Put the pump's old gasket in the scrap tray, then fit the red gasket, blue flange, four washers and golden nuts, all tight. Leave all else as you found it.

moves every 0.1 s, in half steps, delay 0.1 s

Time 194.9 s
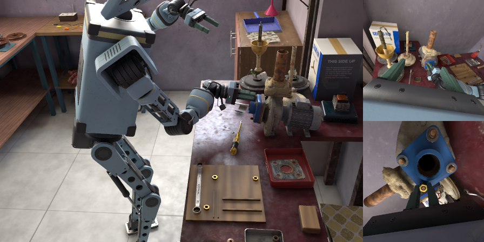C533 R576717628598515486493588547024e484711568 L530650677578539452448500415090e437669745

R500500500470496505500
R499500502429488511500
R500502500402484513500
R500500500393482516500
R501500498393484516500e532482485
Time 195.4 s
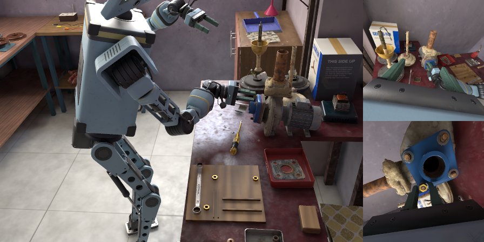C533 R576717628598515486484598493026e488709566 L530650677578539452448500415090e437669745

R500500500391482515500
R500500500390482517500
R500502500390484517500
R501500498391484515500
R500500500391482515500
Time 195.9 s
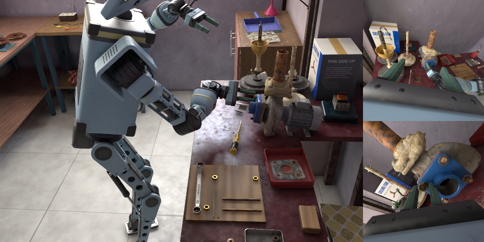C533 R575717627598514486481541411026e496704563 L530650677578539452448500415090e437669745

R500498500393482516500e534474490
R501498498396484517500
R500500500403486516500
R500500500432490509500
R500500500465494506488
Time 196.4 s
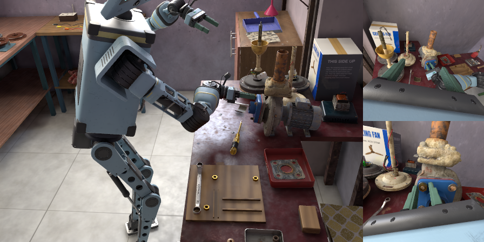C533 R575717627598514486495450413026e503698561 L530650677578539452448500415090e437669745

R500500500504500500500
R500498500539506494500
R500498500573512490500
R500498500598516485500
R500498500608518483493
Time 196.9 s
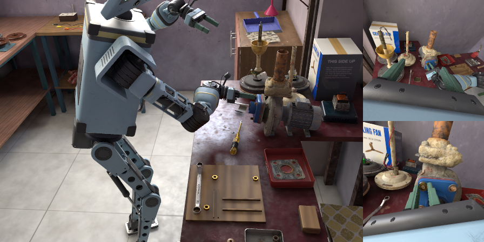C533 R575717627598515486490478403021e500702562 L530650677578539452448500415090e437669745

R501498498607518484500
R501498498605516486504e476518508
R501498498597516484500
R501500498569512489500
R501500498534508496510
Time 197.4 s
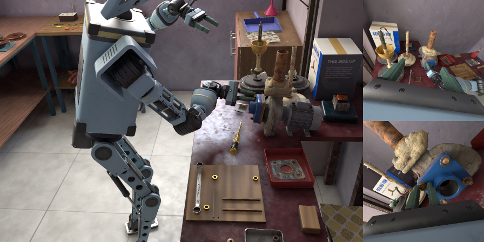C533 R575717628598515487480567428021e493706564 L530650677578539452448500415090e437669745

R501500498484498502506
R500500500439490508500
R500500500409486513500
R500500500397484515500e532478491
R500500500395484514500
